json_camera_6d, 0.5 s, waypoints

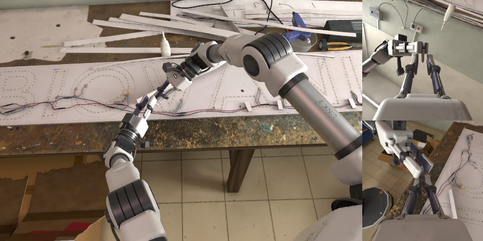R -87 -73 1045, -73 64 26, -52 -76 39, 7. L -110 -67 1021, 38 -79 48, -87 -14 48, 20. Camera 1067, -5 -49 -87
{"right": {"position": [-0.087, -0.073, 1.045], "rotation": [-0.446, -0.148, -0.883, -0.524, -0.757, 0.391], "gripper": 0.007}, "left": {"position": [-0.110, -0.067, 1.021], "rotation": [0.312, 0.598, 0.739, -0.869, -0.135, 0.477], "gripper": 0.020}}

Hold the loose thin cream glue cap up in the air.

{"right": {"position": [-0.087, -0.073, 1.045], "rotation": [-0.446, -0.147, -0.883, -0.524, -0.757, 0.391], "gripper": 0.000}, "left": {"position": [-0.110, -0.068, 1.020], "rotation": [0.312, 0.598, 0.738, -0.869, -0.135, 0.477], "gripper": 0.001}}
